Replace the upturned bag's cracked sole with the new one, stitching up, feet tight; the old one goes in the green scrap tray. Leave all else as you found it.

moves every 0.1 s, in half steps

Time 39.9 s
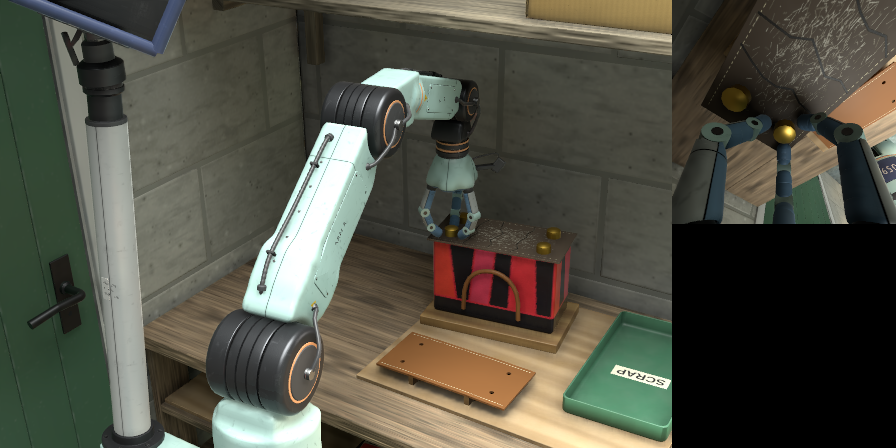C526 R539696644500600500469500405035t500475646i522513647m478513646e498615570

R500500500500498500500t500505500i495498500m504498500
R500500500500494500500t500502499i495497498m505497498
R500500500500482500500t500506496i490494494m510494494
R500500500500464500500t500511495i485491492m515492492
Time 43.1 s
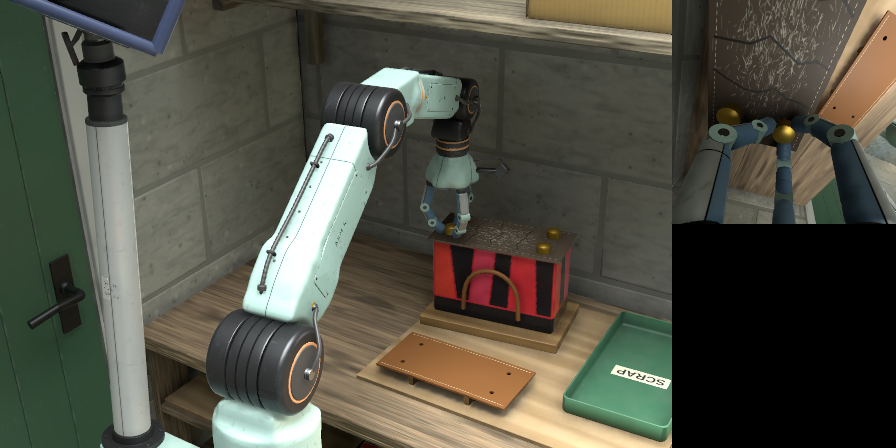C526 R539695644500600500437500423021t500481646i517508646m484509646e498615570

hold
R500500500500500500500
hold
hold
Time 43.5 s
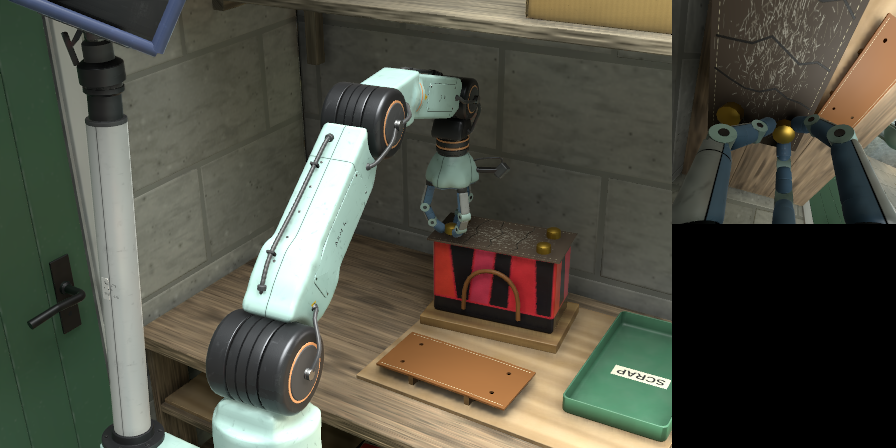C526 R539695644500600500437500423021t500481646i517508646m484509646e498615570

R500482500504508498500
R494464499508522497500
R471456492517548494500i487493493m512492494
R443462487527574495500
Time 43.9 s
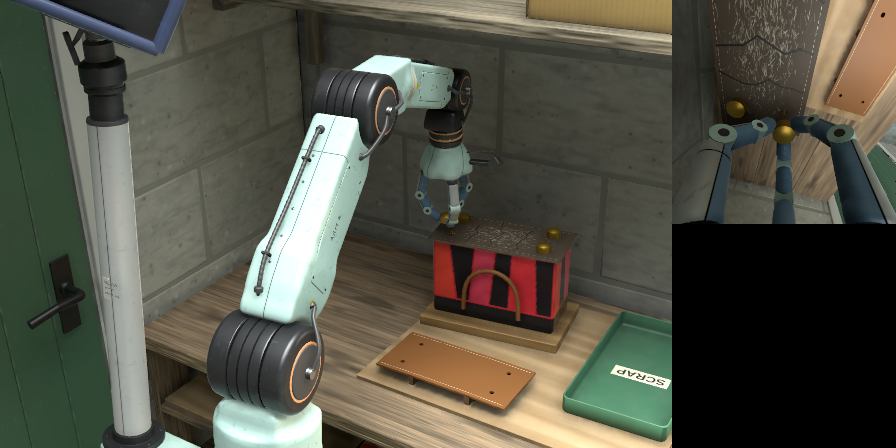C526 R535689644504600509419509442021t500481646i516508646m484509646e495608565

R418480480534592500500
R404504478537602507500
R410530481530608516500
R423554485519608524500
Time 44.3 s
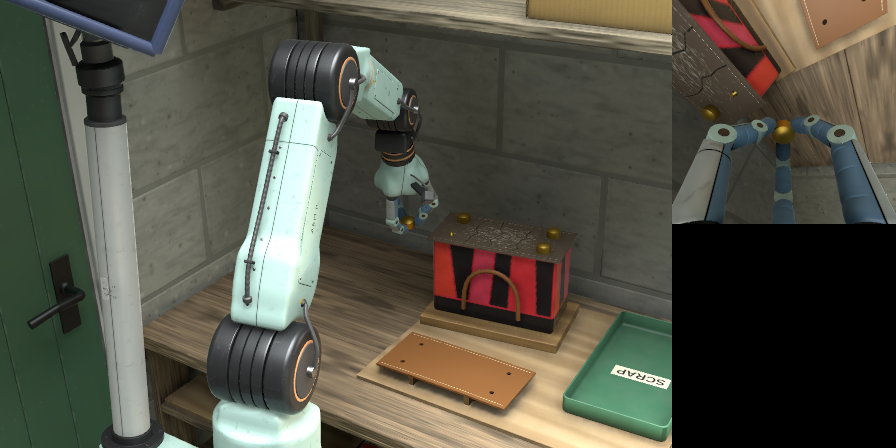C526 R516691640512596527402507516021t500481646i516508646m484508646e482593551

R439580491506610531500
R449596492498610534500
R454604495492612533500
R457602493488612531500
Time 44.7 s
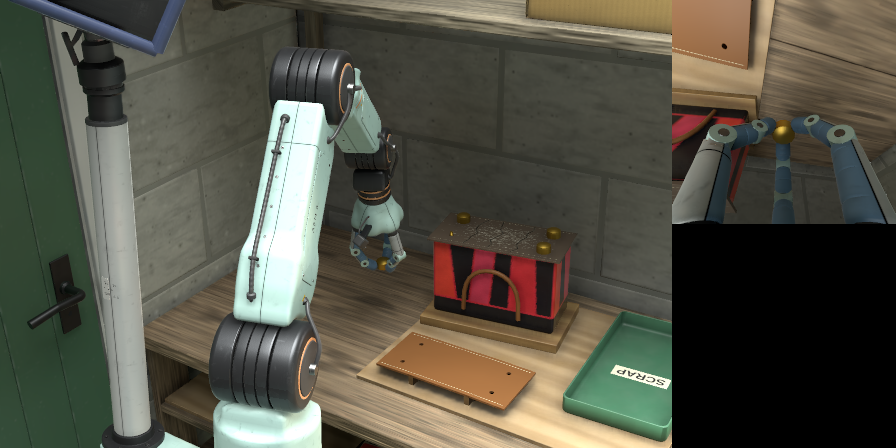C526 R506709639508598519437491577021t500481646i516508646m484508646e481598558

R455602493487610527500
R458600495487606521500
R464592496488590515500
R474578497489566509500
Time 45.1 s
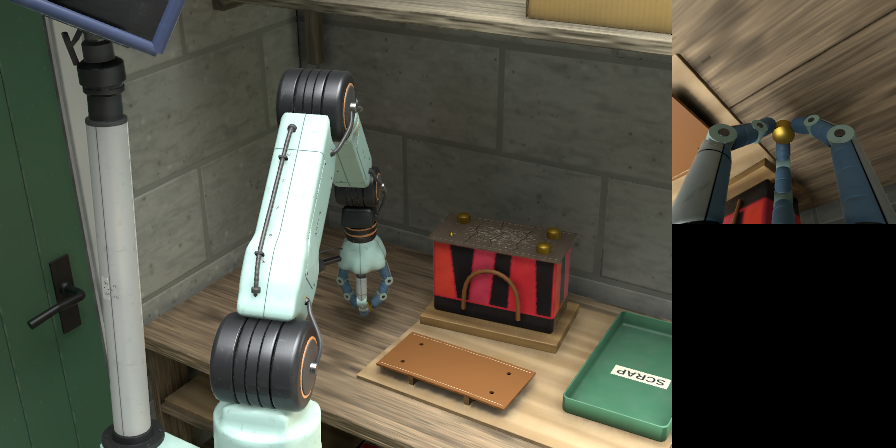C526 R496733637502600504515496599021t500481646i516508646m484508646e481609571

R486558496491538505500
R494542497496514503500
R500532500498502502500
R500528500
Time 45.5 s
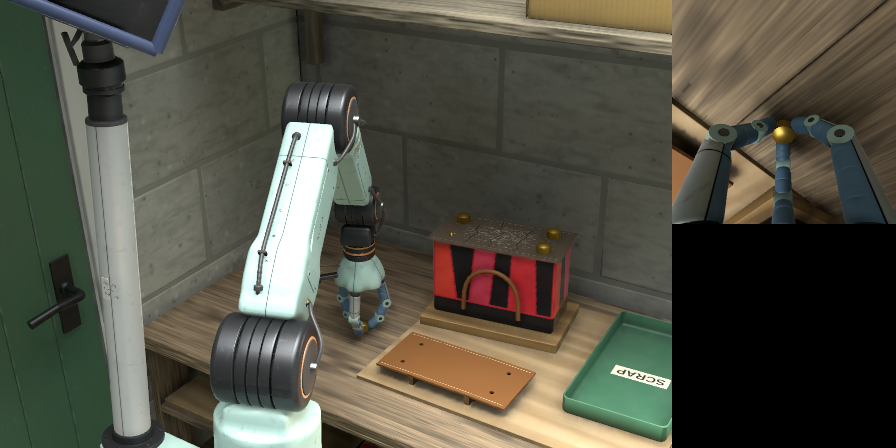C526 R495742637500600500526500596021t500481646i516508646m484508646e482616577

R500516500
hold
hold
R500502500
R500504500
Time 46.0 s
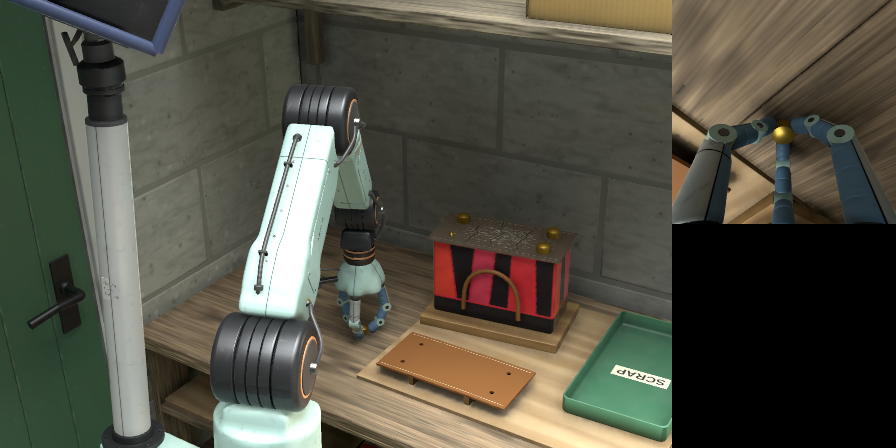C526 R495744636500600500526500597021t500481646i516508646m484508646e482617578

hold
hold
R500500500t500505498i494496497m506496497
R500498500t500499500i499500500m500499500
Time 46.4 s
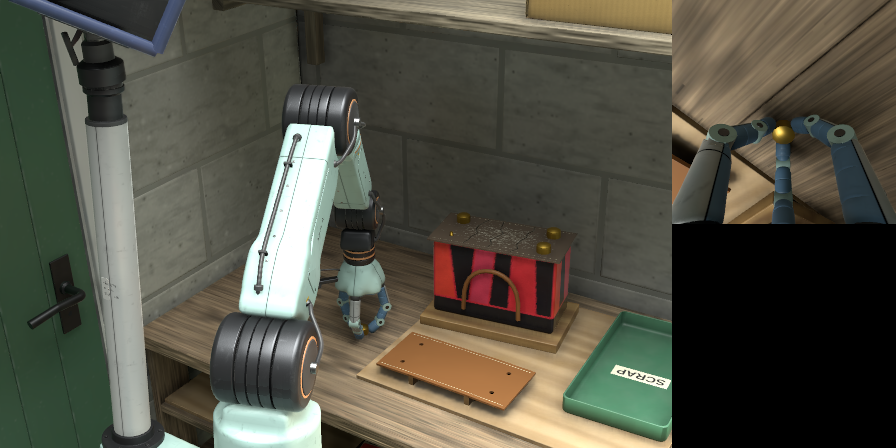C526 R495743636500600500526500597021t500481646i516508646m484508646e482617578

R500496500t500498500i502501500m498501500
R500494500500502500500t500496500i503502500m497502500
R500482500502508500500t500494500i506504500m494504500
R502464500506516499500t500494500i506504500m494505500
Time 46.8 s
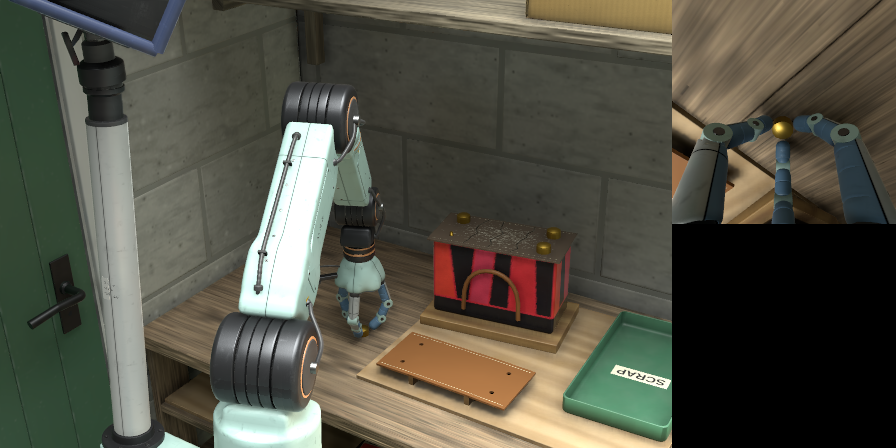C526 R495742637500600501528499596029t500476646i519510646m480510646e482616577

R510438503510536497500t500497500m496504500
R519416506514558498500
R531404512518578500500
R541396515520594504500
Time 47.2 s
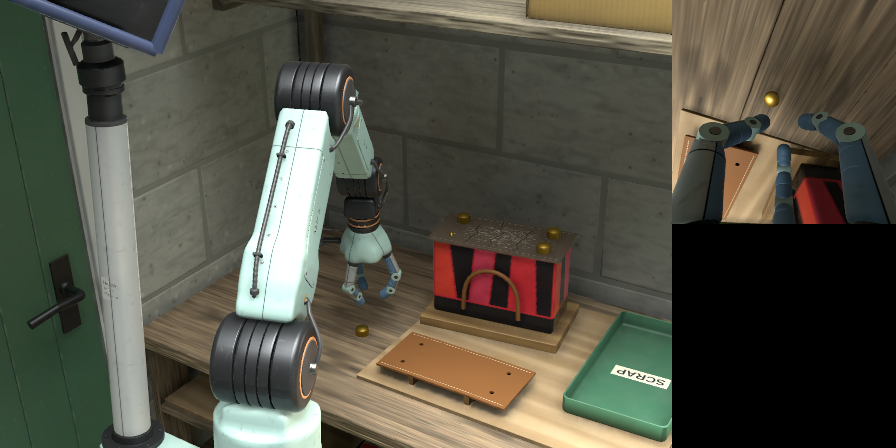C526 R500722639504599513571488570038t500473646i524513646m476514646e481606568

R546394518521600507500
R546394518523600509500
R548394518525602513500
R550398520526602517500
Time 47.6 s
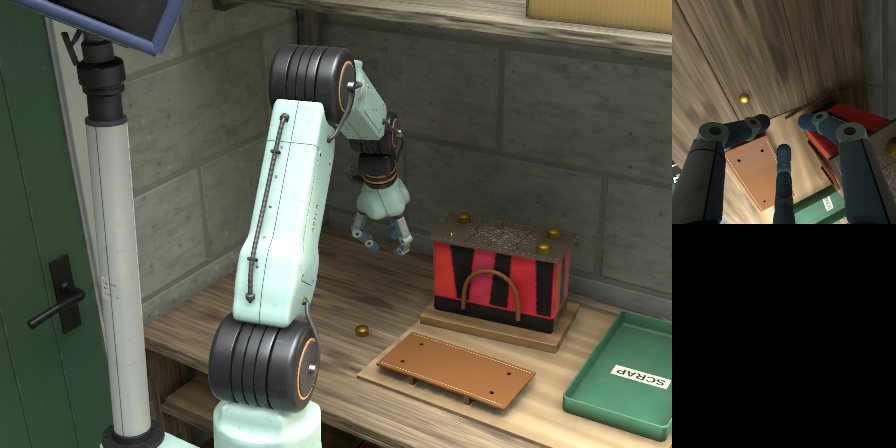C526 R510699643510596525599490500038t500473646i524513646m476514646e481597556

R561414526521600523500
R575430533515602526500
R588460539503602529500
R597480544494602530500
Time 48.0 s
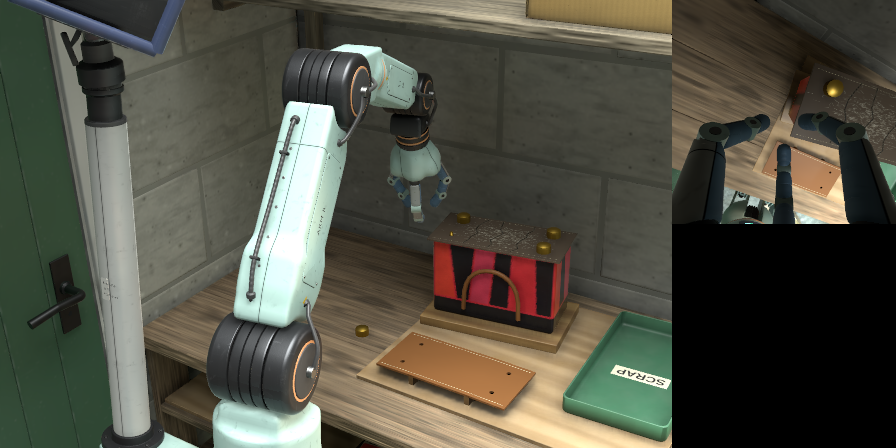C526 R527686650510597524572509431038t500473646i524513646m476514646e486599557

R595496544491594525500
R590504541487584521500
R567506530490560515500
R544506519493540509500
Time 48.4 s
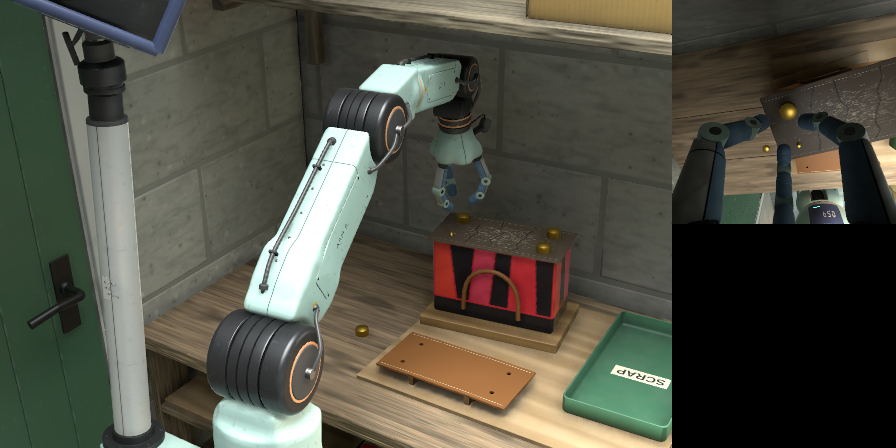C526 R544686657506599511524510403038t500473646i524513646m476514646e498618572

R521502509498520502500
R506500503500506500500
hold
hold
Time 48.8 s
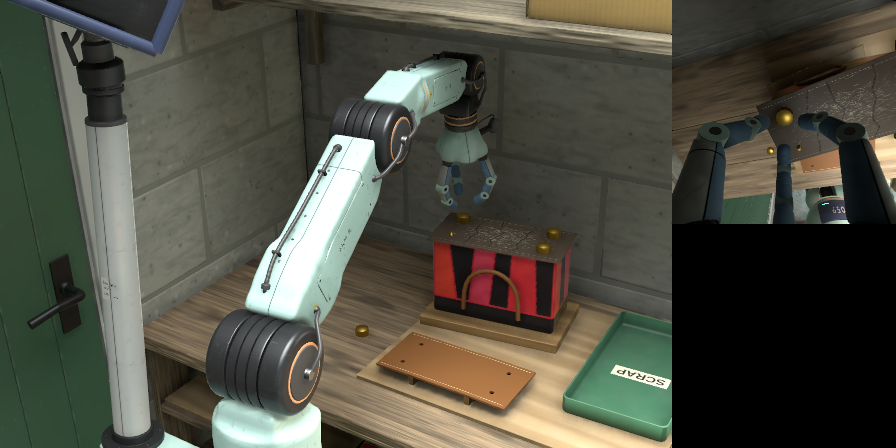C526 R546686658506599510518509402038t500473646i524513646m476514646e501623575

R502514504494500503500
R503528506485500506500
R503538506485500506500
R502538504491498505500
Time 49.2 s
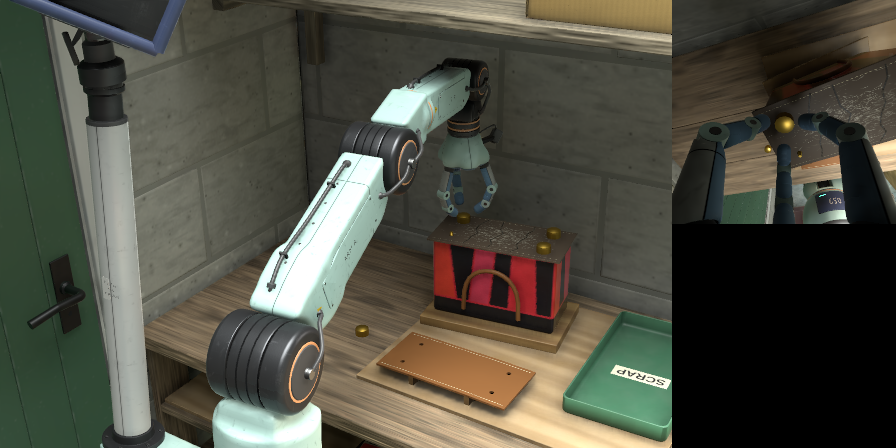C526 R546691658502600503518502402038t500473646i524513646m476514646e503634580

R500532500496498503500
R500524500
R500514500
hold
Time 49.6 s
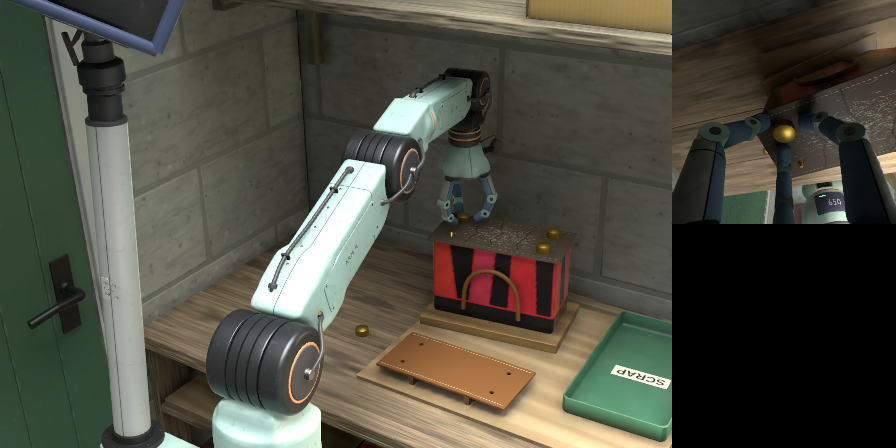C526 R546697658501600501518501402038t500473646i524513646m477514646e504638582

R500502500t500500501
Ri500501501m500500501
Rt500505501i496498501m504498501
Rt500511500i490495501m509495501
Rt500503499i497498499m503498499
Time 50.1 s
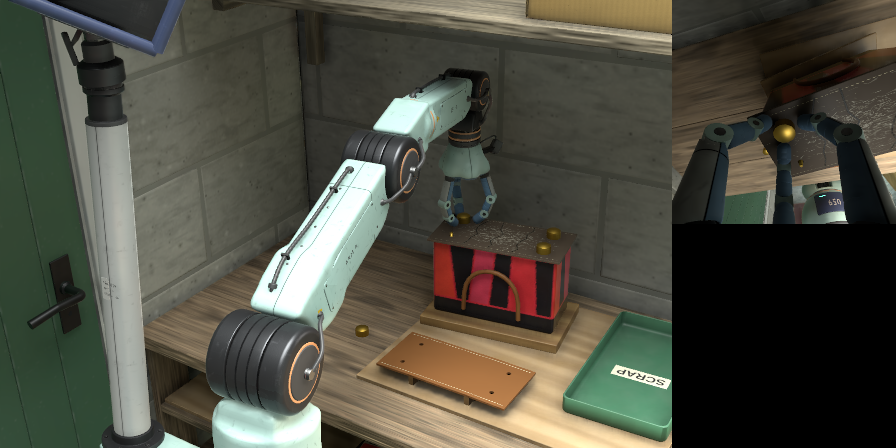C526 R546697658501600501518501402035t500476647i522513647m478513647e504638582

Rt500509496i488493495m512493495
R500502500500498500500t500514493i483490490m517490490
Rt500512496i487492494m513493494
R500498500500494500500
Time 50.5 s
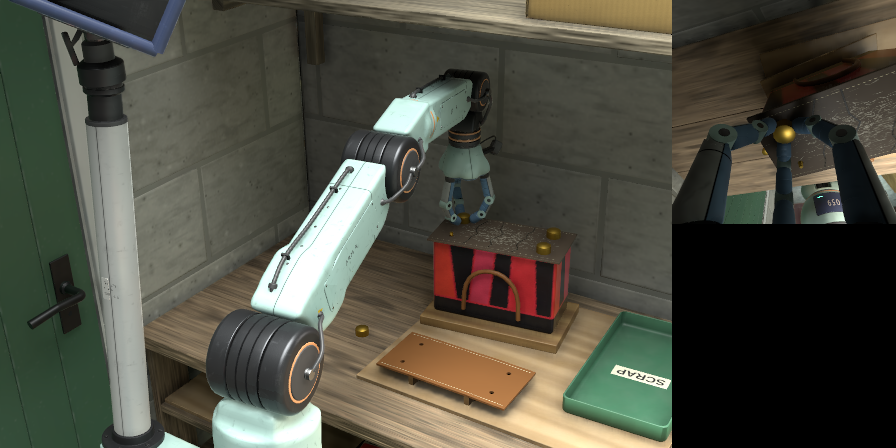C526 R546697658501600501519501402021t500482646i516510645m484509645e504638582

R500498500500486500500i488493494m512493494
R500500500500476500500i487492494
R500500500500464500500t500511495i486490492m515492492
R498500500500454500500t500513494i485488491m518492491
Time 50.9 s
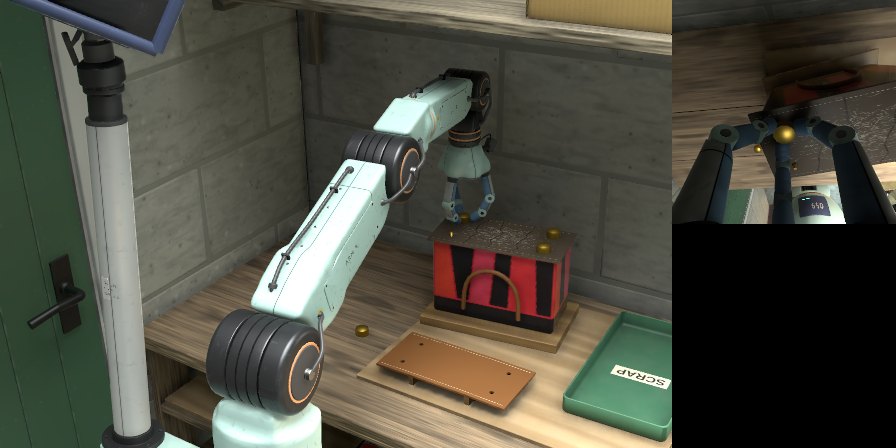C526 R546697659501600501536501407021t500482646i515511646m482508646e504638582

R498500500500442500500t500514493i485487490m520493490
R500502500500434500500m520494490
R500502500500456500500
hold
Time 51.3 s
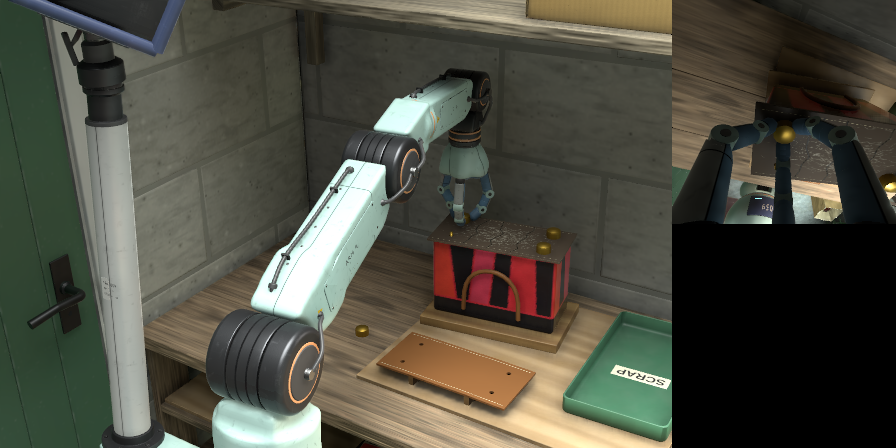C526 R546697659500600501568500427021t500482646i515511646m483508645e504638582

R500500500
hold
R500500500500494498500
R500500500500470498500t500513494i485487491m518493491
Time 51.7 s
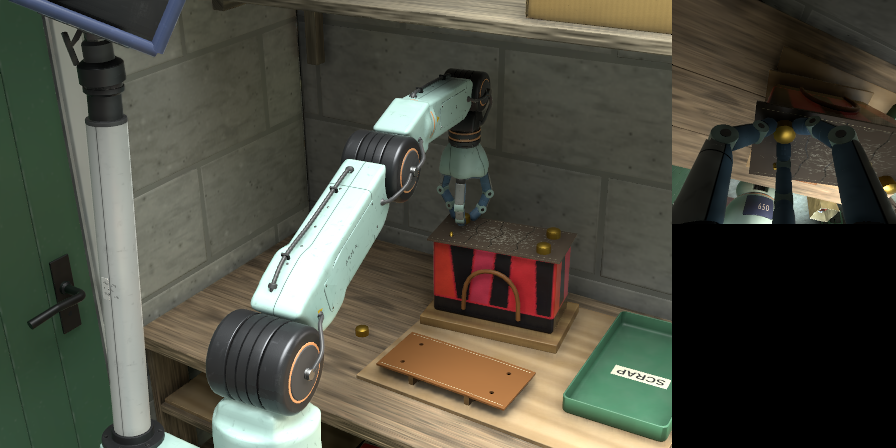C526 R546697658501600501571500430021t500482646i516510646m484509645e504638582

R500500500500442500500
R500500500500416500500
R500500500500400500500
R500500500500392498500
